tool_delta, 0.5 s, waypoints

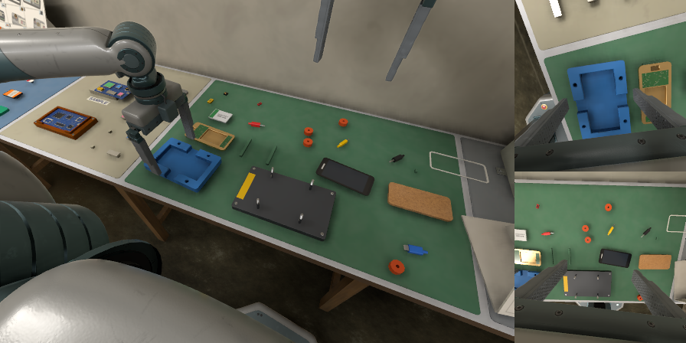R 183 233 442, 0 100 0, 88 0 -48, 128. L -216 458 423, 0 100 0, 46 0 89, 128. Base. Camera 512, 0 79 61, 100 0 0

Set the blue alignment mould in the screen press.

R500500500 L501500532500499500500 B500500500
